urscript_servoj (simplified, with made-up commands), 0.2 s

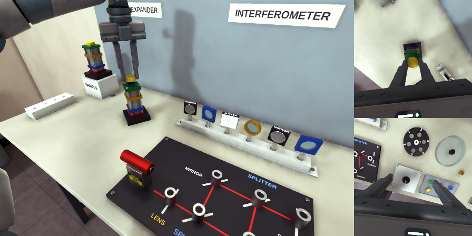R joints 6 133 21 117 140 -90 34, 365 -373 240, 0 0 -100, 0 -100 0, 128. L joints 131 51 -113 84 -66 102 -100, 599 411 174, 0 0 -100, 76 -66 0, 34. Torso joints 514. Base. Head 23 35. Camera 135 35 397, 76 32 -57, 39 -92 0
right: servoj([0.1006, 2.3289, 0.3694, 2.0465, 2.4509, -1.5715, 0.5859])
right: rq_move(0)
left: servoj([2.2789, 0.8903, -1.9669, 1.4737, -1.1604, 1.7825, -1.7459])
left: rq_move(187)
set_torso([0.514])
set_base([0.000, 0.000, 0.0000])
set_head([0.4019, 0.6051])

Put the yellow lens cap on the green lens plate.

left: servoj([2.2710, 0.8957, -1.9682, 1.4805, -1.1661, 1.7737, -1.7456])
left: rq_move(198)
set_base([0.000, 0.000, -0.0002])
